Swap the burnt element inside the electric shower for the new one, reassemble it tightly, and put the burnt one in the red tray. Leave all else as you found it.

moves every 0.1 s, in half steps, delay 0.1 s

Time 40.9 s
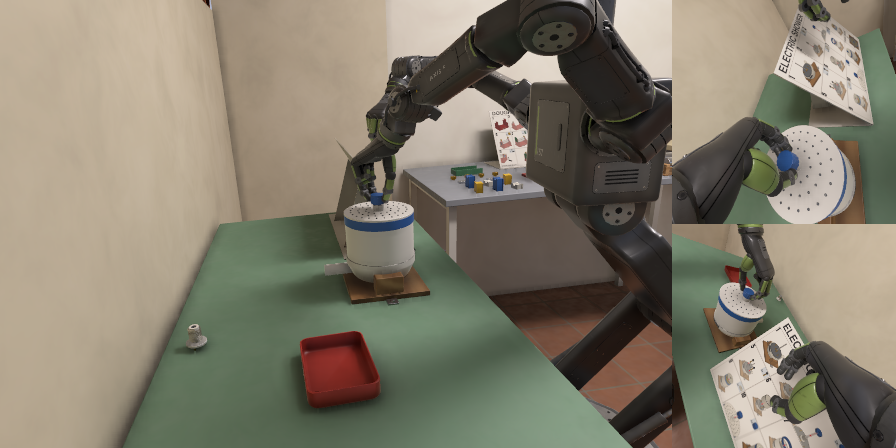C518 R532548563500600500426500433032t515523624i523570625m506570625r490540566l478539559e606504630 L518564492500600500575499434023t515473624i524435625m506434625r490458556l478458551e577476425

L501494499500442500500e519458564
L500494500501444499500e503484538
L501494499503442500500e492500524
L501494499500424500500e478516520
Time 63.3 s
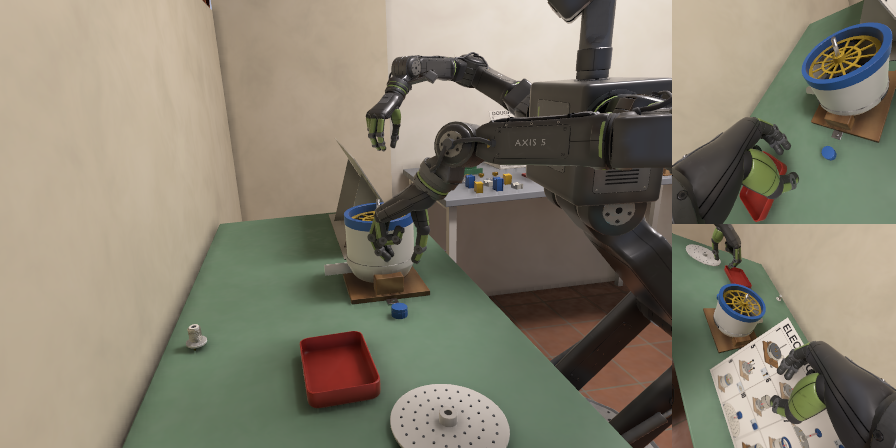C518 R532547563500600500426500433032t515523624i523570625m506570625r490540566l478539559e606503630 L523575443500600500588500453034t515478625i523428625m506429625r490460566l479461559e598522378

L495458600
L495458600e430460548
L495460600e432458556
L495462595e437462559
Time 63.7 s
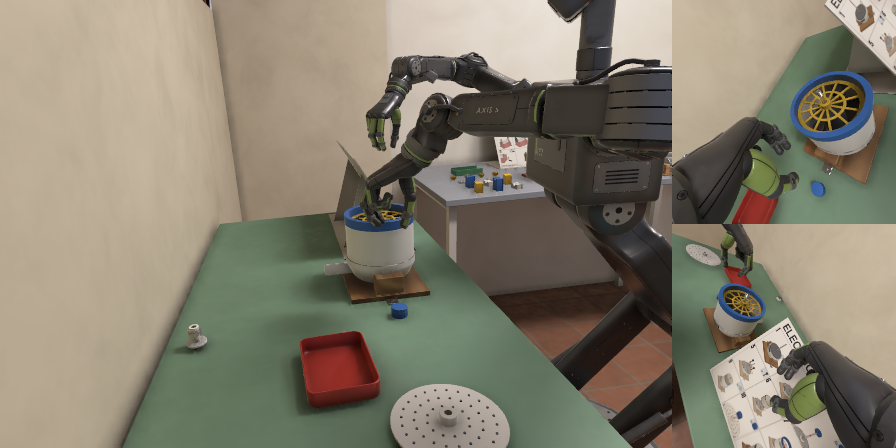C518 R532547563500600500426500433032t515523624i523570625m506570625r490540566l478539559e606503630 L521567465500600500588500453034t515478625i523428625m506429625r490460566l479461559e583513388

L495464589e444464560
L496466581
L497470576
L498482568
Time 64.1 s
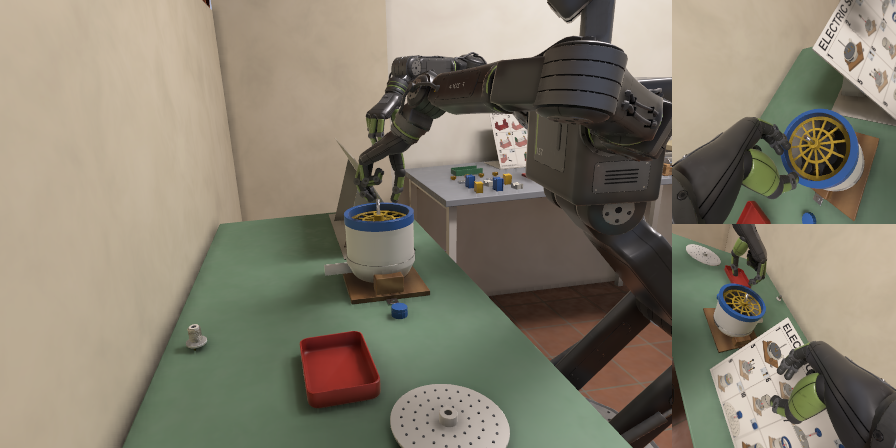C518 R532548564500600500426500433032t515523624i523570625m506570625r490540566l478539559e606503630 L519560484500600500588500453034t515478625i523428625m506429625r490460566l479461559e572506401

L498498559
L497520535
L501540510e488512511
L503546497e494512503
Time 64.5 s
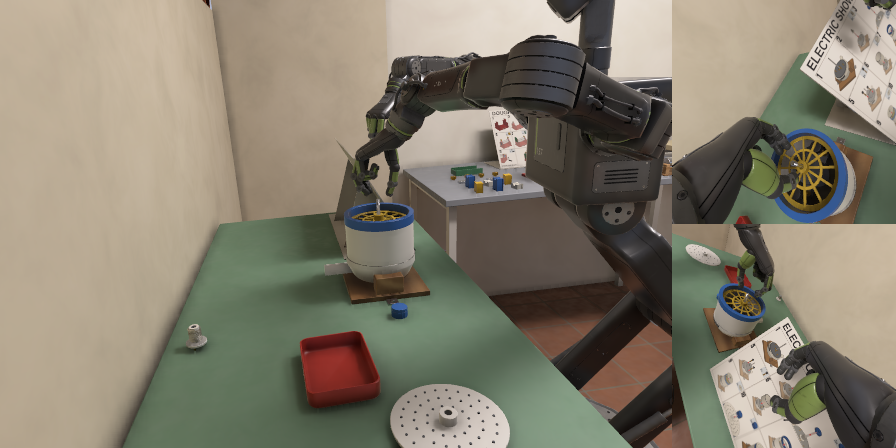C518 R532548564500600500426500433032t515523624i523570625m506570625r490540566l478539559e606503630 L518564493500600500588500453034t515478625i523428625m506429625r490460566l479461559e566507408

L503540497e493518501
L503534497e493518501
L501526499
L501518499
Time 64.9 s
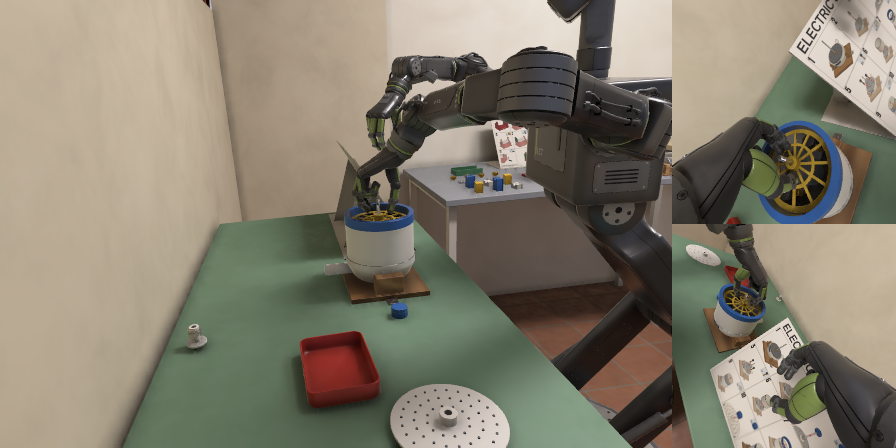C518 R532547564500600500426500433032t515523624i523570625m506570625r490540566l478539559e606503630 L519572492500600500588500453034t515478625i523428625m506429625r490460566l479461559e565510408

L501512499
hold
hold
hold
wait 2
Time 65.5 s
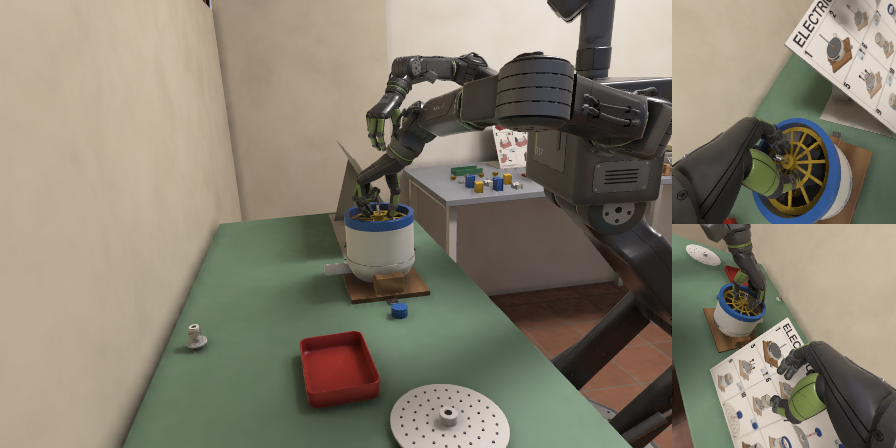C518 R532548564500600500426500433032t515523624i523570625m506570625r490540566l478539559e606503630 L518573493500600500588500453034t515478625i523428625m506429625r490460566l479461559e565511408

hold
L501498499
hold
L501498499
hold
Lt500494500i500504500m500505500
hold
Lm500505500
Lt500495500i500504500m500505500
Lt500495500i500504500m500505500
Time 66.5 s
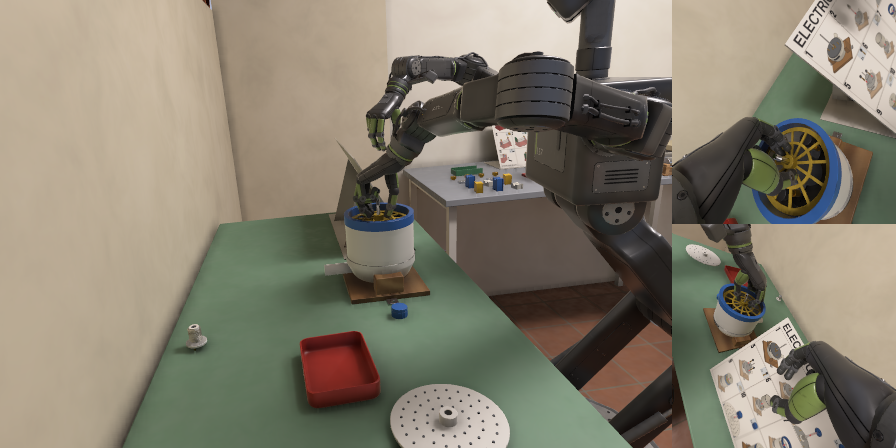C518 R532548564500600500426500433032t515523624i523570625m506570625r490540566l478539559e606503630 L518574493500600500588500453024t515472625i523432625m506434625r490460566l479461559e565511408

Li500504500m500505500
Lt500495500i500504500m500505500
Lt500500499i500504501m500500499
Li500504500m500500499
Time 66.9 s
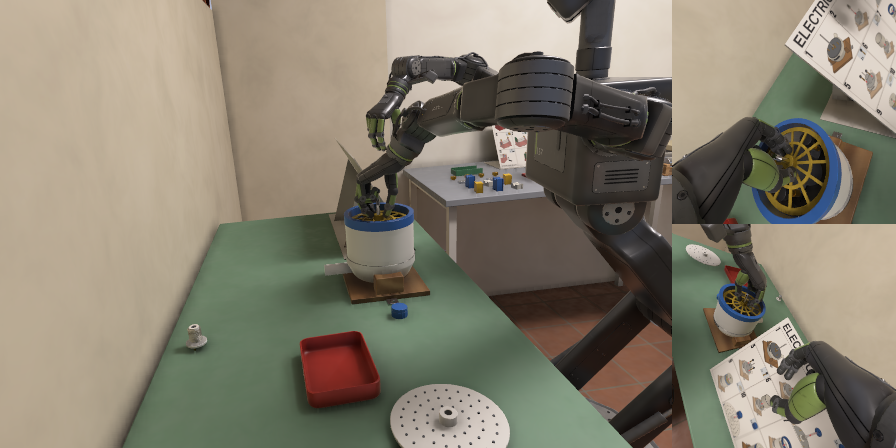C518 R532548564500600500426500433032t515523624i523570625m506570625r490540566l478539559e606503630 L518573493500600500588500453016t515469625i523437625m507438626r490460566l479461559e565511408

Li500505500
Lt500499500i500502500
Lt500491498i500503499m500503499r500500499
Lt501488497i499504498m499505498r500500497l501500497
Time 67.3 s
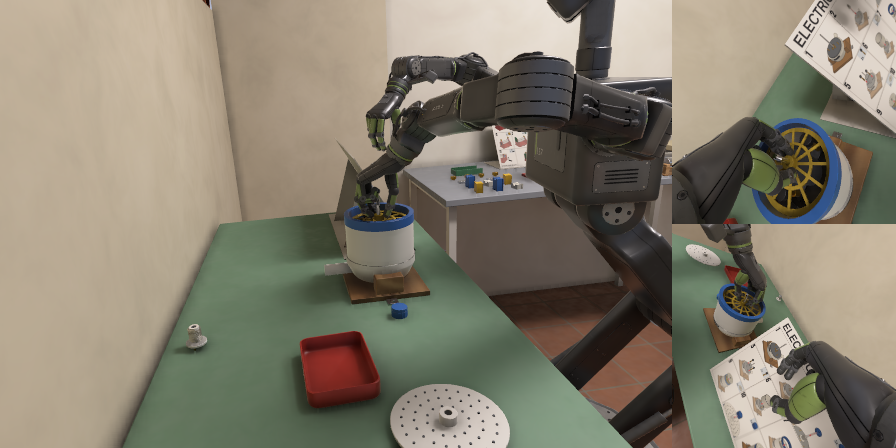C518 R532548564500600500426500433032t515523624i523570625m506570625r490540566l478539559e606503630 L518574493500600500588500453017t515470624i524440626m507437625r490460566l479461559e565511408

hold
L501492499t501489497i499506498m500505498r500500497
L501466499t501487496i499507498m500506498r500500497l501499497
L503436497t502486496m500507498
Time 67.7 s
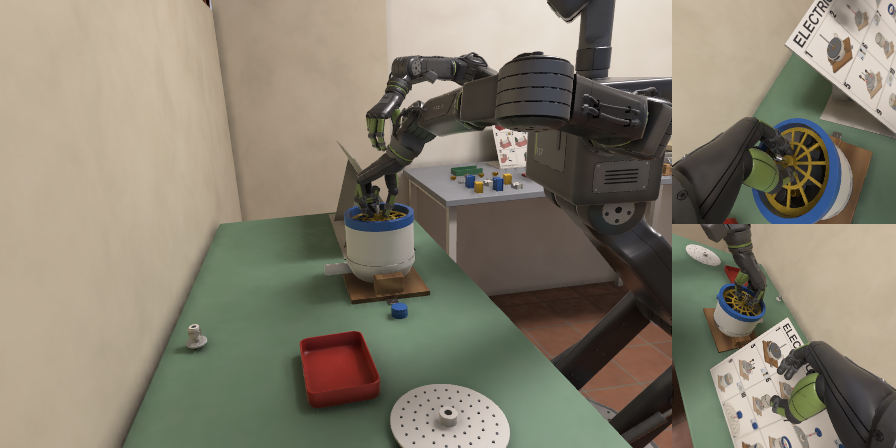C518 R532548564500600500426500433032t515523624i523570625m506570625r490540566l478539559e606503630 L518572493500600500588500453014t515468624i524440625m506438625r490460563l479461556e565510408

L507418490r500500497
L511422476r500500497l500500498
L522460444t501486495i498508497m500508496l500500498e538488456
L533500415t501487496m500507497r500499497e555510430
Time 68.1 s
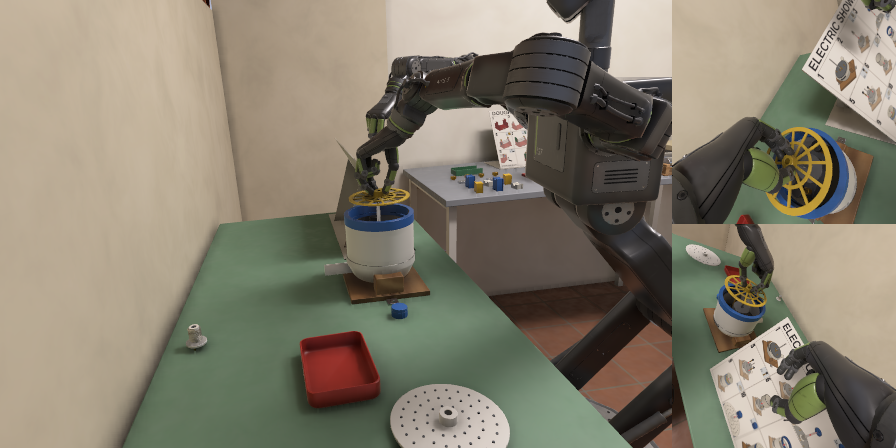C518 R532548564500600499426500433032t515523624i523570625m506570625r490540566l478539559e607503630 L520557489500600500588500453013t516467624i524440625m506438625r490460559l479460553e571504403

L538520399l500499499
L537524402t501485495
L536526404t501483494i499508497m499508496r499499499l500499499
L536526404t501485495m499507497
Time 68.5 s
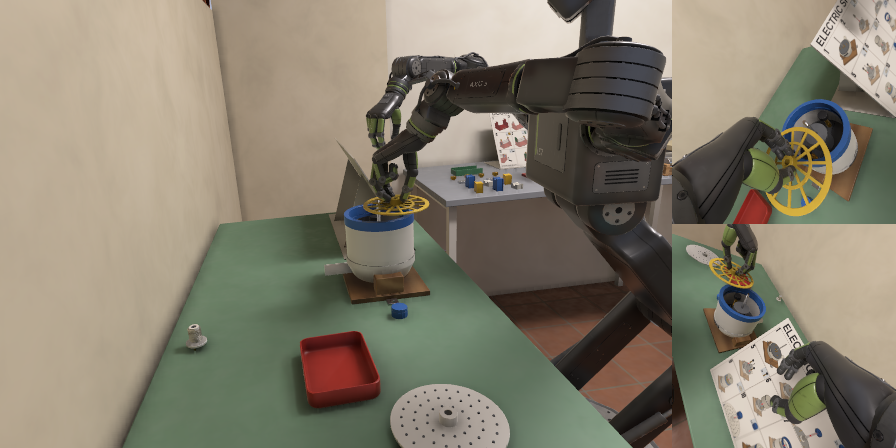C518 R532547563500600500426500433032t515523624i523570625m506570625r490540566l478539559e606503630 L528561468500600501588500453013t515468624i523441625m507438625r490459557l479459552e587513385

L536526406r499499499l500499499
L536530406t501486496i498506498r500499499
L537538408
L536544412
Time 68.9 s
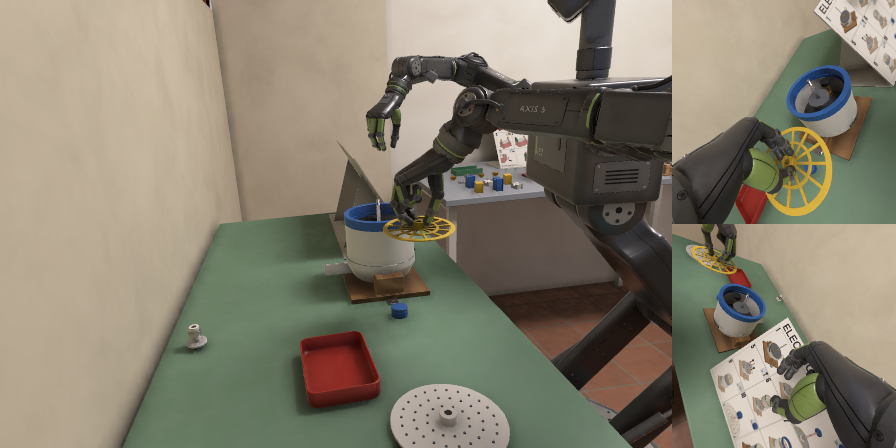C518 R532547563500600499426500433032t515523624i523570625m506570625r490540566l478539559e606503630 L535568447500600501588501453013t515468624i524441625m506438625r490458556l478458551e608524374

L531552416i499507498r500499500
L530560423
L526572432
L522580444
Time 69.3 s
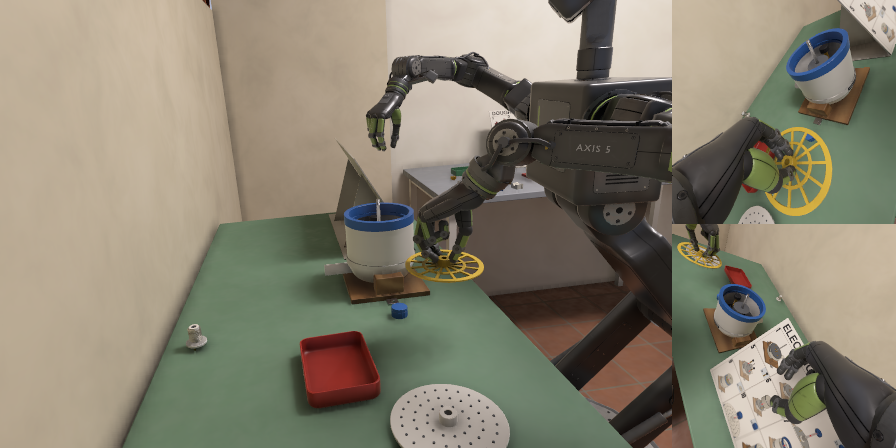C518 R532547563500600500426500433032t515523624i523570625m506570625r490540566l478539559e606503630 L542581429500600501588500453013t515468624i523441625m506438625r490457556l478458551e626532371

L516580458e537516501
L511576471e517512501
L506568483t501485495
L506562492t501486496
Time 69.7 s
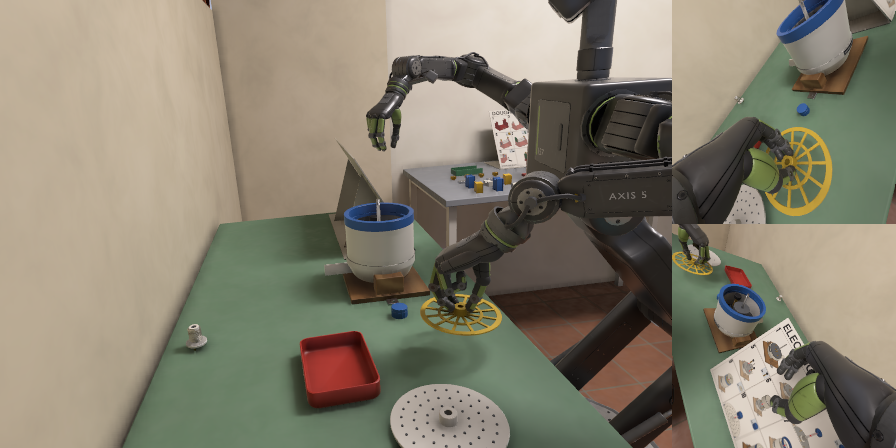C518 R532547563500600500426500433032t515523624i523570625m506570625r490540566l478539559e606504630 L546598421500600501588500453013t515468624i523441625m506438625r490457556l478458551e630534371

L503550497499500501500
L501540499
L501528501
L501518501
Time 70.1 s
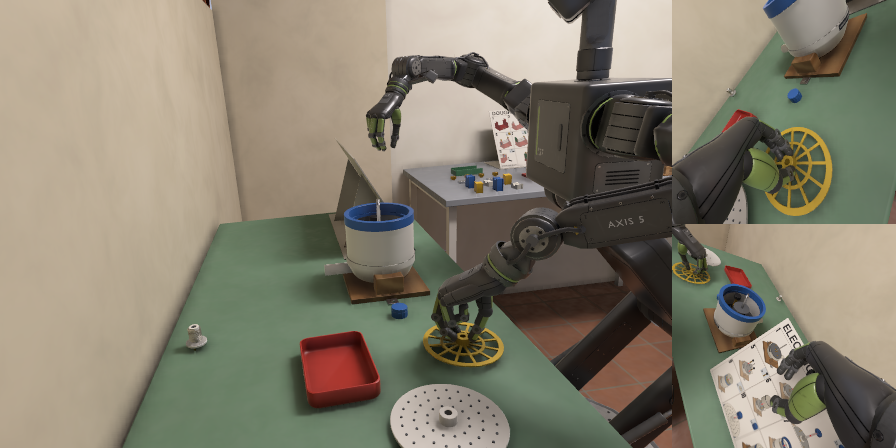C518 R532547563500600500426500433032t515523624i523570625m506570625r490540566l478539559e606504630 L546609420500600500588500453013t515468624i523441625m506438625r490457556l478458551e627534371

hold
Lt501485495
Lt501483494i499508497m500508497
Lt502481493i499509497m500509497
Lt501485495i499507497m500507497
L501502499t500495499i499502499m500502499
L501500499t500501500i499499500m500499500
L501496499t500503500i500497500m500497500
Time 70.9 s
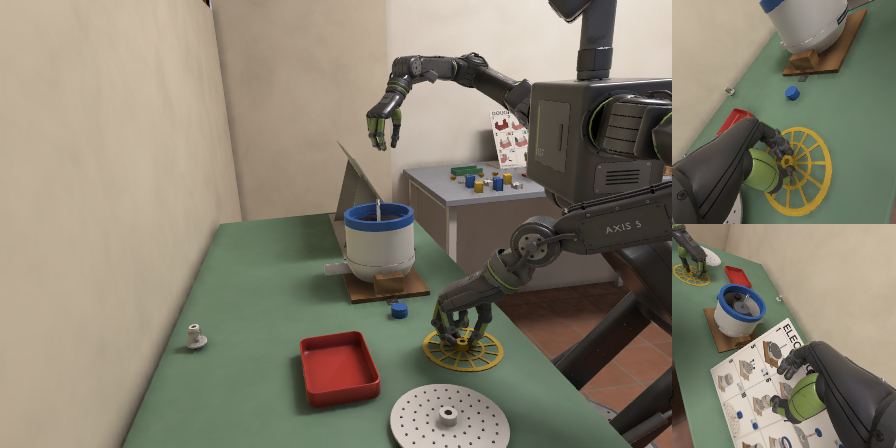C518 R532547563500600500426500433032t515523624i523570625m506570625r490540566l478539559e606504630 L546610420500600500588500453014t515468624i524440625m506438624r490457556l478458551e627534371

L501490501t500505500i500495500m500495500
L500466506t500510500i500488500m500490500r500502503l500502504
L499442517499500501500t500508500i500490500m500493500r500503504l500501503
L497432544496498504500t500505500i500494500r500501505l501502506
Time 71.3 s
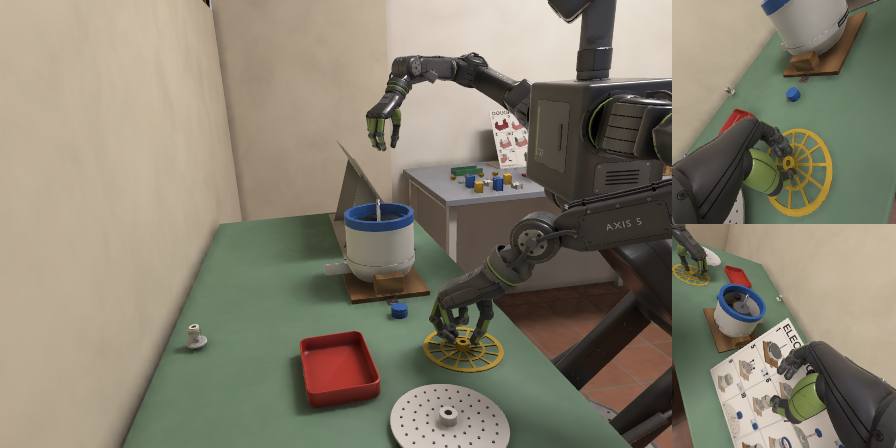C518 R532547563500600500426500433032t515523624i523570625m506570625r490540566l478539559e606504630 L546606421500600500588500453029t515475624i524432625m506430625r490458558l478459553e629534371

L490432569494498505500t500501500r500501503l501501504
L487432583494498505500l500500503
L487436586493498504500r500500502l500500502
L487438586493500504500m500500501r500500502l500500502
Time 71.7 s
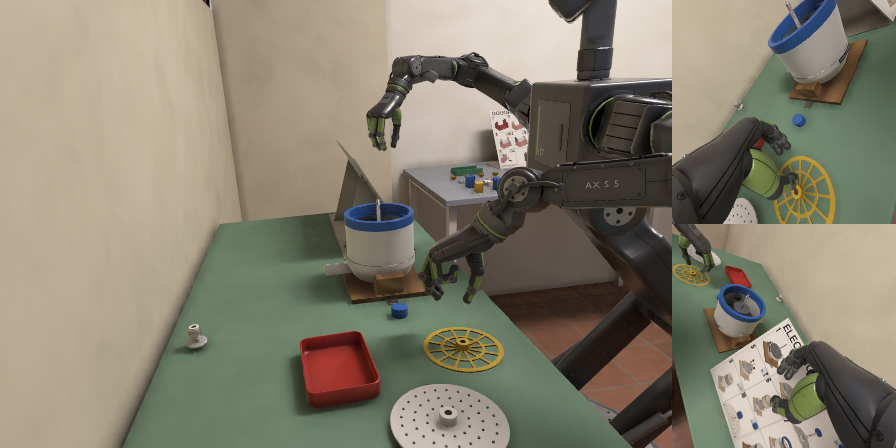C518 R532547563500600500426500433032t515523624i523570625m506570625r490540566l478539559e606504630 L543591436496600496589502454035t515478624i524428625m506428625r490460562l478460557e616531372

L489440584494500505500r500500502e407460526
L490438586494498505500r500500502
L490438586494498505500r500500502
L489440584494500505500r500500502
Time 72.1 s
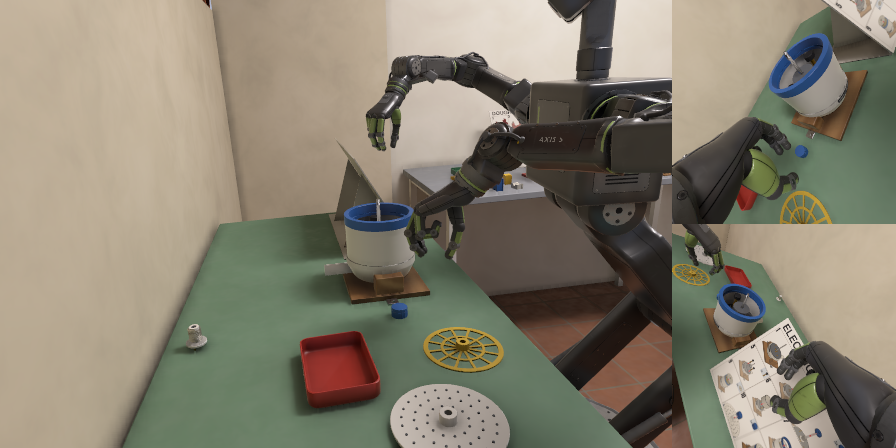C518 R532547563500600500426500433032t515523624i523570625m506570625r490540566l478539559e606503630 L540578454492599490589503455035t515478624i524428625m506428626r490460564l478461559e595521379

L489440582494500505500
L490444577496498504500
L492452573496498504500e435448568
L490466572494498505500l500500501e439452573
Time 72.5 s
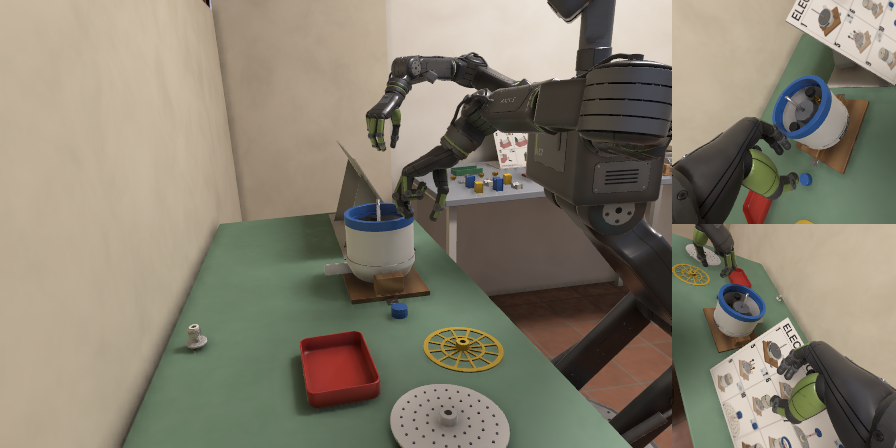C518 R532548564500600500426500433032t515523624i523570625m506570625r490540566l478539559e606503630 L536566472489598486590504456035t515478624i524428625m506428626r490460566l478461559e578510394

L492486565493498507500e444470572
L496518545494500505500e457492554
L498544521497500506500
L500554506
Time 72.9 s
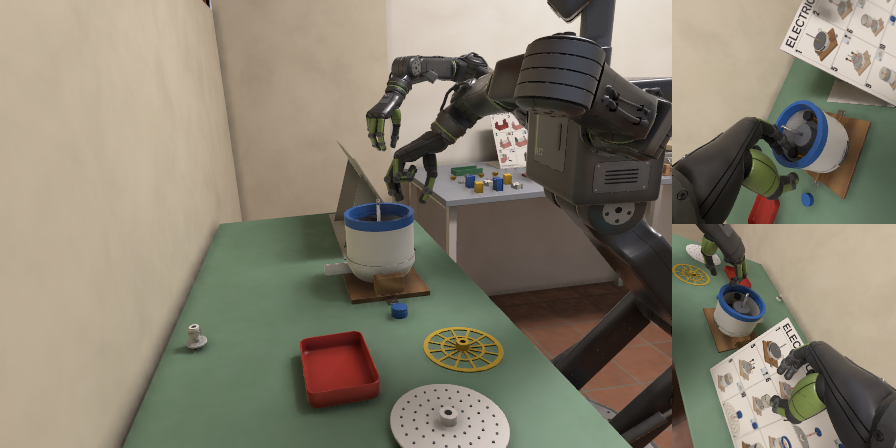C518 R532548564500600500426500433032t515523624i523570625m506570625r490540566l478539559e606503630 L534566484485597481590505456035t515478624i524428625m506428626r490460566l478461560e568507406

L501550499
L503542497500500500500
L503538497
L501530499
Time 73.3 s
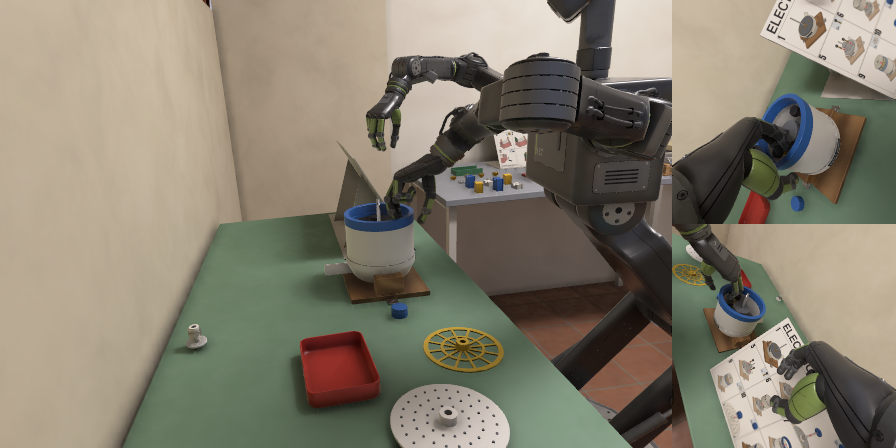C518 R532548563500600500426500433032t515523624i523570625m506570625r490540566l478539559e606503630 L534577484484597481590506456035t515478624i524428625m506428626r490460566l478461560e565513407

L501524499
L501518499e496508504
L503512497e499500501
L501504499
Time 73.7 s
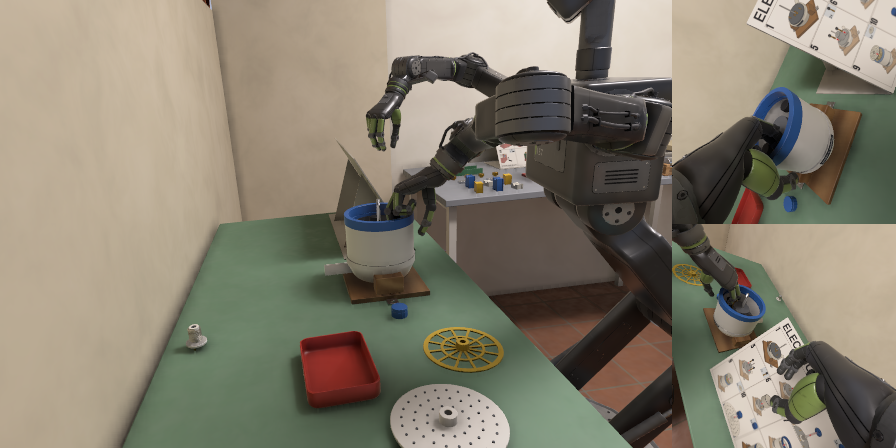C518 R532547564500600500426500433032t515523624i523570625m506570625r490540566l478539559e606504630 L534582484484597481590506456035t515478624i524428625m506428626r490460566l478461560e564515408

hold
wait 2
Lt500495500i500504500m500505500
hold
Li500504500m500506500
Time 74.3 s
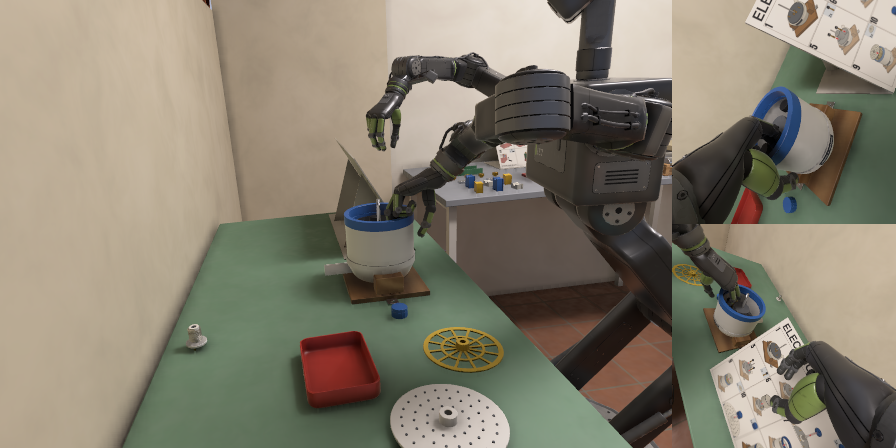C518 R532548564500600500426500433032t515523624i523570625m506570625r490540566l478539559e606504630 L534582484484597481590507456030t515476624i524430625m506431626r490460565l478461560e564515408

Lt500496500i500504500m500506500
Lt500496500i500504500m500506500
Li500504500m500506499
Lt500496500i500504500m500506499
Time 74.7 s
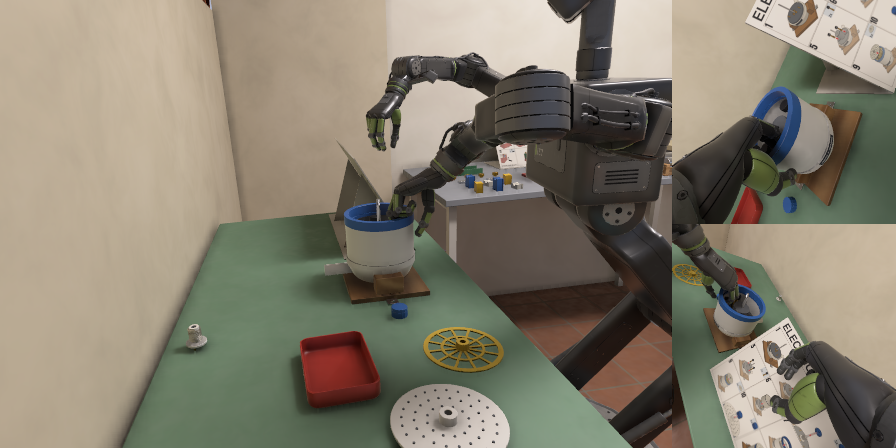C518 R532548564500600500426500433032t515523624i523570625m506570625r490540566l478539559e606504630 L534582484484597481590507456019t515471624i524435625m506438626r490460565l478461560e564515408

Lt500496500i500504500m500505500
Lt500496500i500504500m500504500
Lt500496500i500504500m500504500
Lt500496500i500504500m500505500
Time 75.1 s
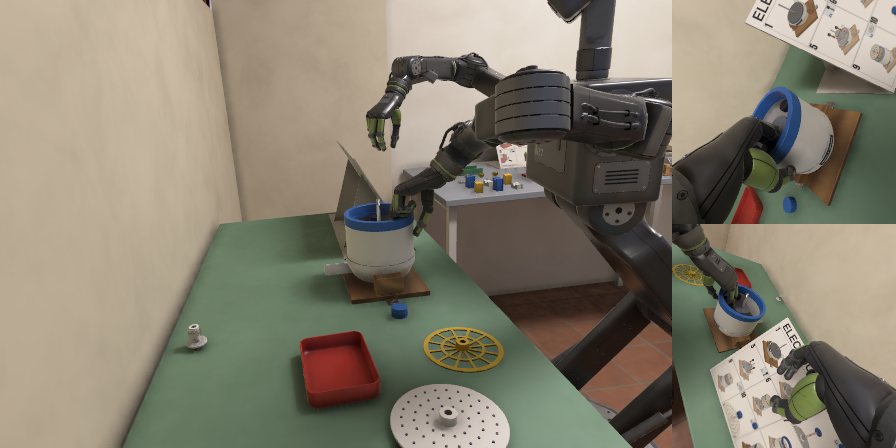C518 R532548564500600500426500433032t515523624i523570625m506570625r490540566l478539559e606504630 L534582484484597481590507456009t515466624i524440625m506444625r490460565l478461560e564515408

Lt500496500i500504500
Lt500496500i500505500m501500500
Lt500501500i500505500m500499499
Li500505500
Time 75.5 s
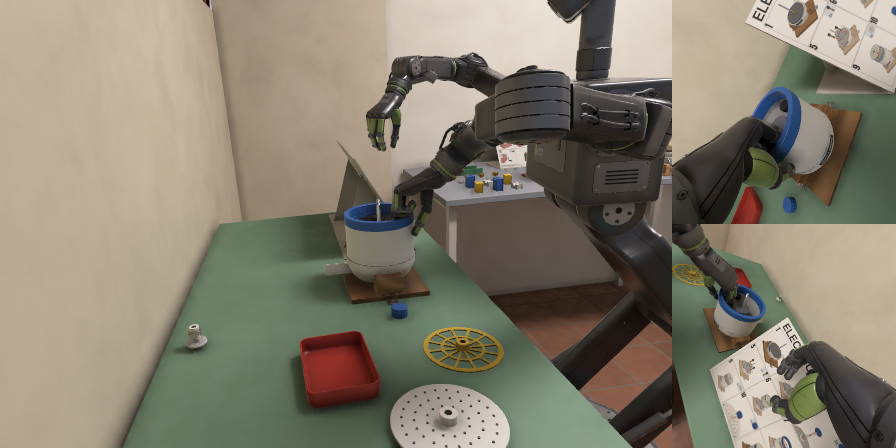C518 R532548564500600500426500433032t515523624i523570625m506570625r490540566l478539559e606504630 L534582484484597481590507456003t515464625i524445625m507446626r490460565l478461560e564515408

Lt501489496i499504498m499506497l501500499
Lt503470487i497513493m499515493r500500498l501500498
Lt506456474i495520488m498521487r500500497l501500497
Lt507453470i495520489m497522486r500500497
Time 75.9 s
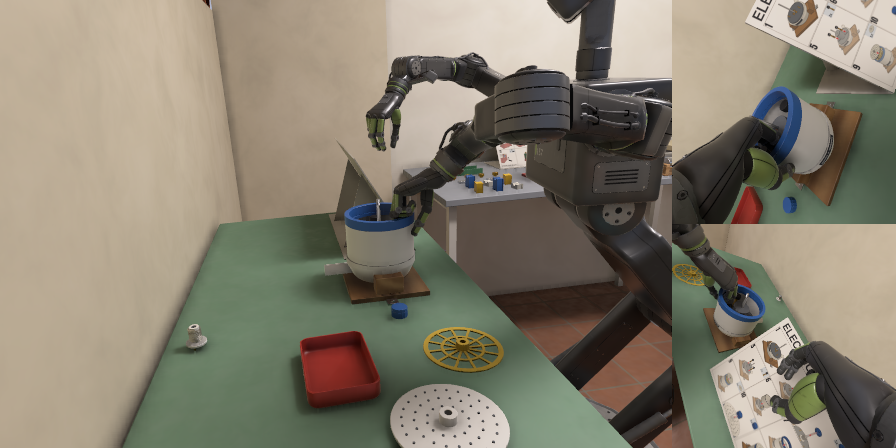C518 R532548564500600500426500433032t515523624i523570625m506570625r490540566l478539559e606504630 L534582484484597481590506456000t516462624i524448624m508448624r490459564l479461559e564515408

Lr500500497l500500497
L503500497t507455471m497522486r500500497
Lm497523485l500500498
Lr500500497l501499498
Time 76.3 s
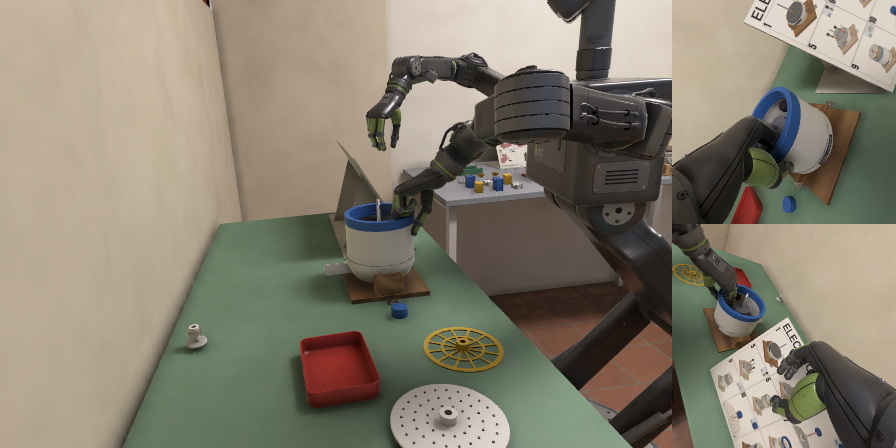C518 R532548564500600500426500433032t515523624i523570625m506570625r490540566l478539559e606504630 L534582484484597481590506456000t515461624i522448624m506448624r490460560l479460555e564515408

L503482497
L503448497r500499497l500499498
L501418499
L501406499
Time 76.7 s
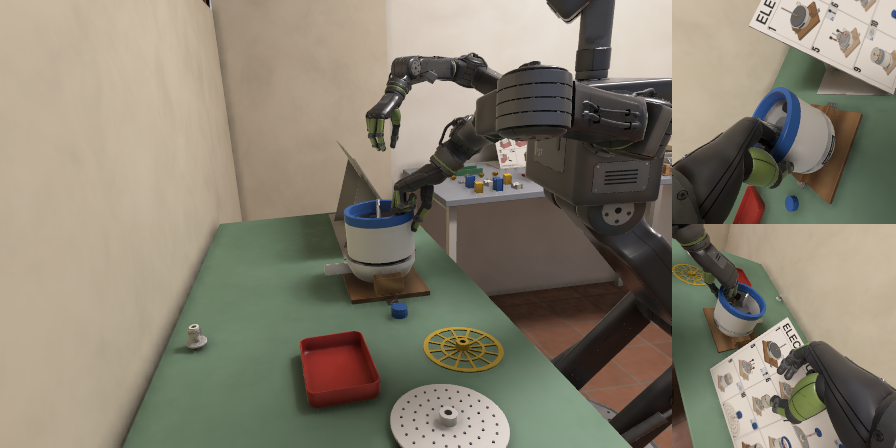C518 R532548564500600500426500433032t515523624i523570625m506570625r490540566l478539559e606504630 L534575484485597481590505456000t515461624i522448624m507447625r490459558l479459553e566510407

L501404499m497524484r499499499l500499498e523450492
L501404499e524450497
L503406500e524454497
L503408500e523462498
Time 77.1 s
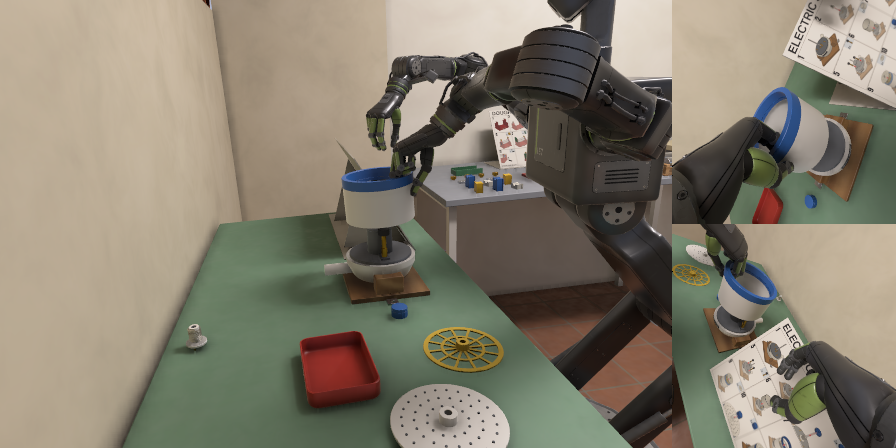C518 R532548564500600500426500433032t515523624i523570625m506570625r490540566l478539559e606504630 L534555484484597480590506456000t515461624i522448624m507448625r490458556l478458551e571500406

L500404497e523464498
L500400494e523464498
R498490480501508501500 L482414481e522478491
R490482452500520500500 L455446460i496519490m497524483r500499499e515504478
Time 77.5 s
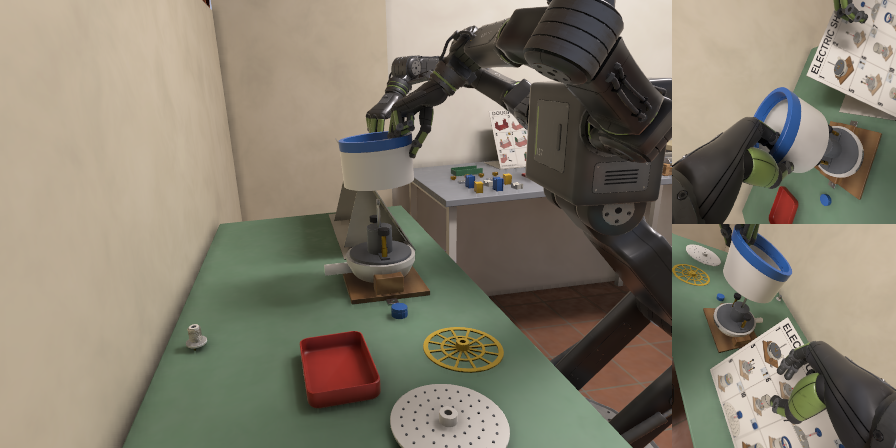C518 R532547563500600500425500433032t515523624i523570625m506570625r490540566l478539559e606502629 L534535484484597481590506456000t515461624i522448624m507448625r490458556l478458551e576493405

R482482422500530500500 L434488441e511524468
R475494400500532500500 L427526434
R474504393500532500500 L430552437i495517491m497525483
R474508393500532500500e437432400 L433562442
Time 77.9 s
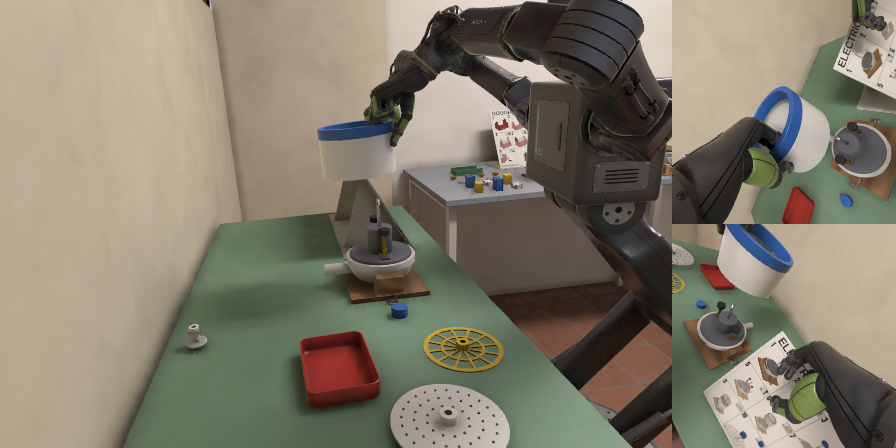C518 R527546546500600500413500451032t515523624i523570625m506570625r490540566l478539559e594488615 L519535471485597481590505456000t515461624i524449624m507447625r490457556l478458551e578500398

R475512397499534501500e440438389 L438566445
R477514399499536501500e442450382 L440566447i495516492m497525482
R479520404499536501500e446466381 L440564447
R479530413499536501500e453480382 L437566447
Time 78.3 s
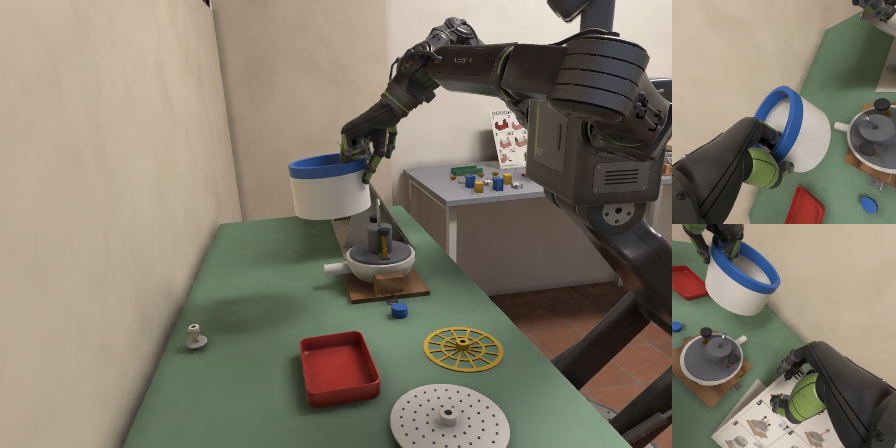C518 R522549523500600501403500475032t515523624i523570625m506570625r490540566l478539559e582477590 L505550459485597480590505456000t514461624i522448624m506447625r490457556l478458551e578510394

R481538427499534501500e454504401 L440568450i498520490
R488542443499530501500e447530429 L442570453
R493546460499526501500e448544453 L445572458
R494546476500520500500e456546464 L449576463i497519491
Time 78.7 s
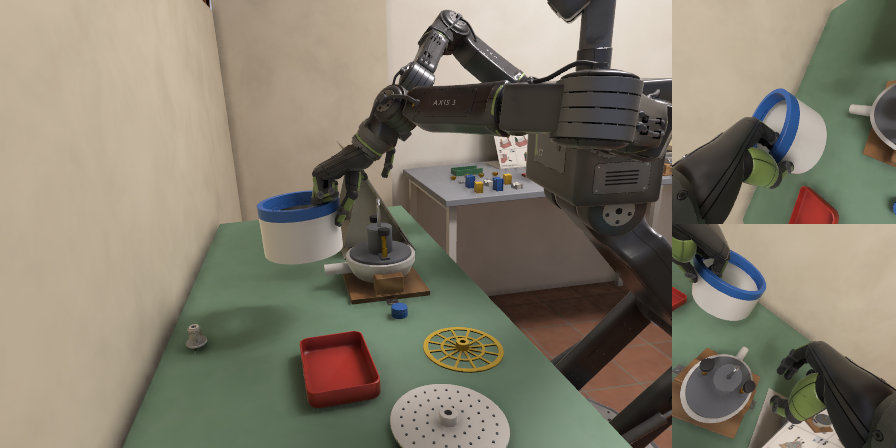C518 R518558508500600500400500499032t515523624i523570625m506570625r490540566l478539559e572481573 L491567447486597481590505456000t515461624i523448624m506448624r490457556l478458551e576518393

R496544484499516499500e463544475 L457580466
R500538492499514501500e469542488 L467578473
R503530497499510501500e475538493 L477572484
R503520500500508500500e482530498 L488566492
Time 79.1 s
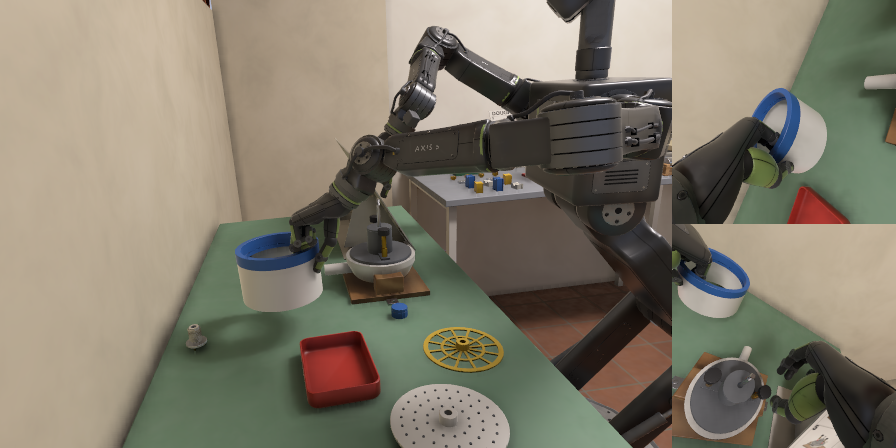C518 R517568504500600500401500511032t515523624i523570625m506570625r490540566l478539559e565490569 L482585439485597481590505456000t515461624i522448625m506448624r490457556l478458551e573526395

R501510501e487520498 L494556497
Re494510500 L499544501
L501532504
L503522503
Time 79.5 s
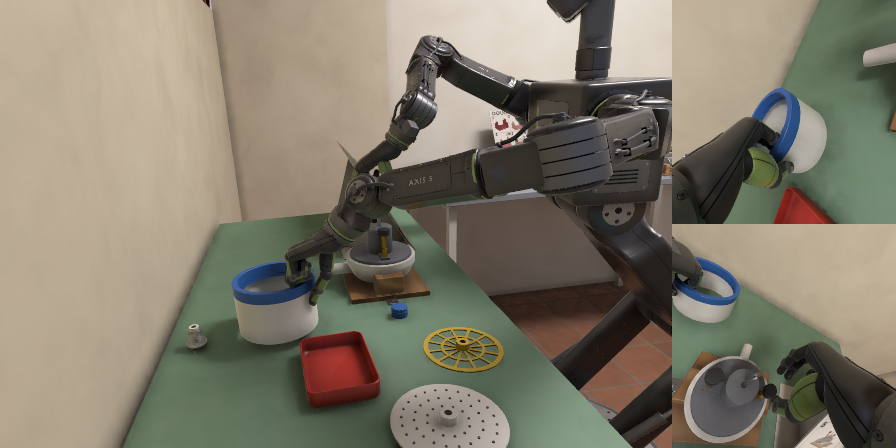C518 R517570504500600500401500514032t515523624i523570625m506570625r490540566l478539559e564493569 L480598438485597481590505456000t515461624i522448625m506448624r490457556l478458551e571531396

L503512503
R503498503 L501502501500500503500
hold
hold
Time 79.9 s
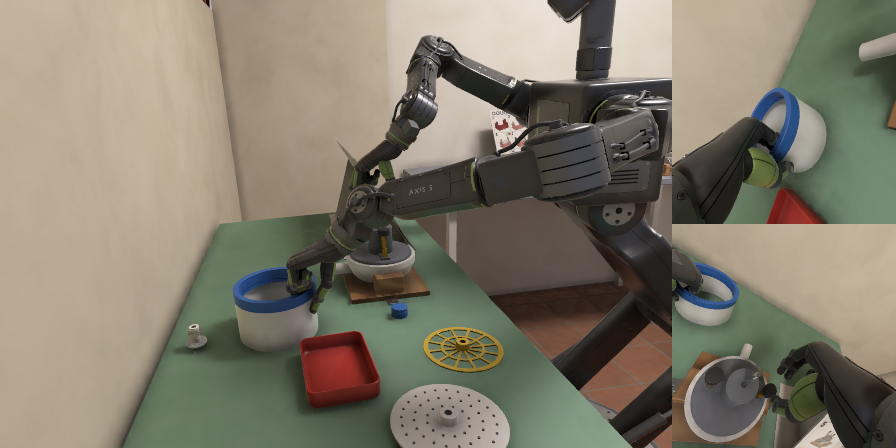C518 R517570504500600500401500514032t515523624i523570625m506570625r490540566l478539559e564493569 L480600438484597481590506456000t515461624i522448625m506448624r490457556l478458551e571532396

hold
Lt507456471i497518491m498525482
hold
R501498504 Li497517492
R503498506 Li496515493
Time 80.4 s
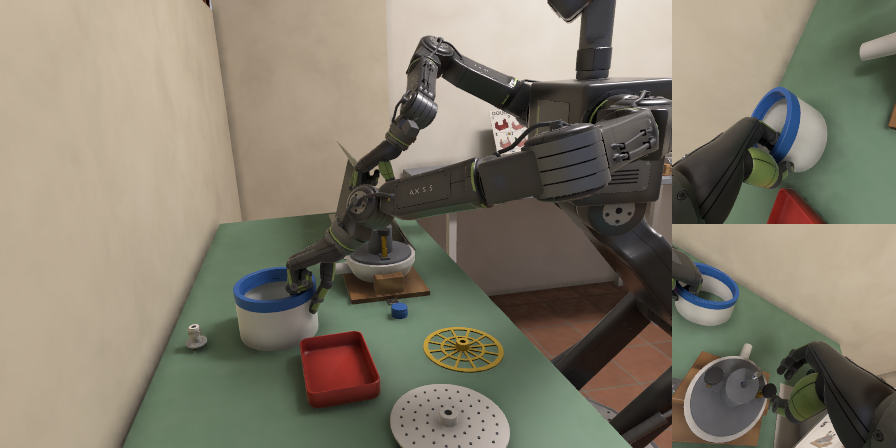C518 R517570504500600500401500514032t515523624i523570625m506570625r490540566l478539559e564493569 L480600438484597481590506456000t515461624i524448624m506448624r490457556l478458551e571532396

hold
hold
R501498501 Li495514493m498526481
hold
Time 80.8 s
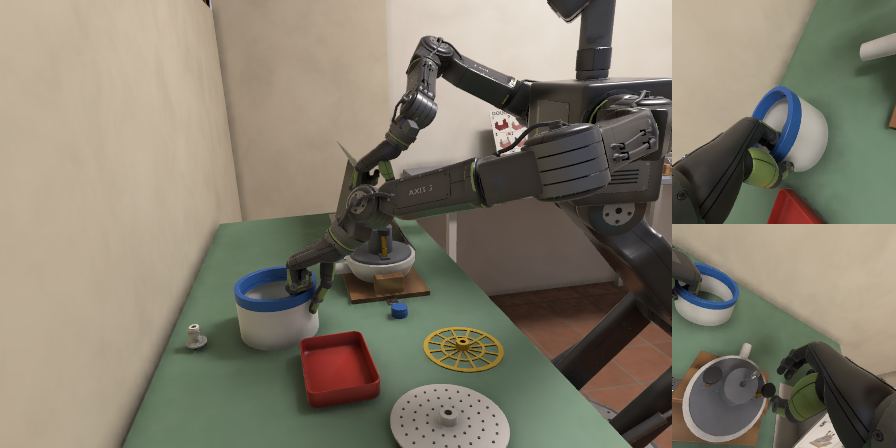C518 R517570505500600500401500514032t515523624i523570625m506570625r490540566l478539559e564493570 L480600438484597481590506456000t515461624i524448624m506448624r490457556l478458551e571532396

R501500501 L504502502t505462479i497511495m498521486
R504518502 Lt502485494i502506498m499509495
R504536502e485530498 L504498502t501502500i504501500m500499500
R504536502e482536501 L504498502t500503500i502499500m500497500
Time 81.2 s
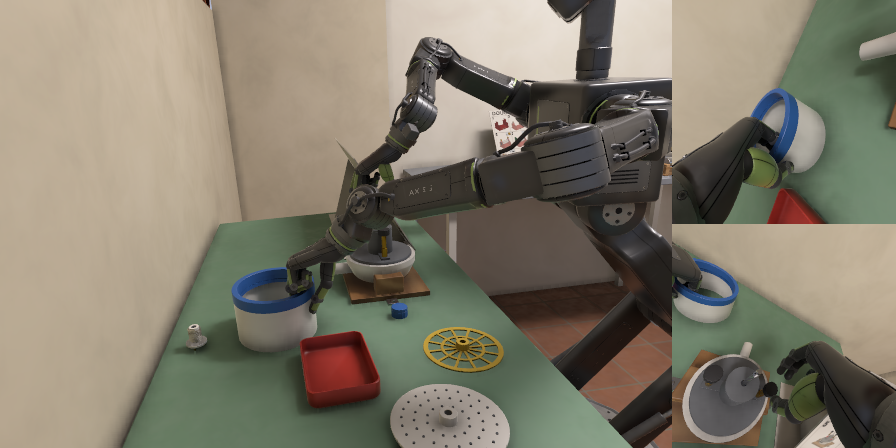C518 R517574504500600500401500514032t515523624i523570625m506570625r490540566l478539559e562495570 L480600438484597481590506456000t515462624i523447625m505447625r490457556l478458551e571532396

R503526503e486532502 L504496502t500504500i502496500m500495500
R503512503e491520503 L504494502t500514500i502483500m500483500r500501502l500501501
Lt500517500i501480499m500483500r500502506l501502506
L501492501t500511500i499487500m501488500r500501504l500502504
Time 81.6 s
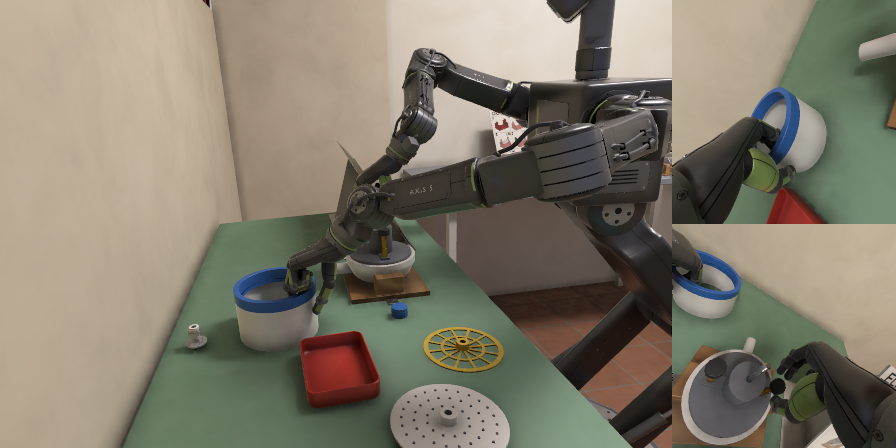C518 R517578504500600500401500514032t515523624i523570625m506570625r490540566l478539559e560500570 L481599438484597481590506456026t515474624i525433625m506433625r490459558l478459552e571531396

R503498500 L501490501r500501507
L501468501m500499501l501501503
R501498501500502500500 L503442503m500500501r500501505l501501503
R503498503 L503422503r500500502
